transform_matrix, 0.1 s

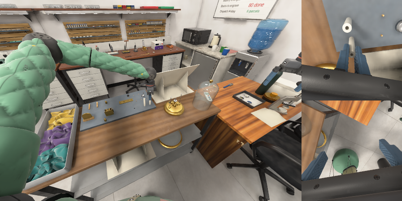R 617 -624 322, 1 0 -100, -40 -91 0, 110. L 763 51 84, 0 1 -100, 99 11 0, 13. Base. Head 4 41. Camera 146 1 603, 75 5 -66, 7 -100 0
right matrix: 0.915 -0.404 0.006 0.617 -0.404 -0.915 0.000 -0.624 0.006 -0.002 -1.000 0.322; gripper: 0.110
left matrix: -0.105 0.994 0.002 0.763 0.994 0.105 0.005 0.051 0.005 0.003 -1.000 0.084; gripper: 0.013
base: 0.000 0.000 0.000
head: 0.068 0.715

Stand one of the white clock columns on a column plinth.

right matrix: 0.915 -0.404 0.006 0.618 -0.404 -0.915 0.000 -0.624 0.005 -0.002 -1.000 0.322
left matrix: -0.105 0.994 0.002 0.763 0.994 0.105 -0.003 0.051 -0.003 0.001 -1.000 0.090; gripper: 0.008
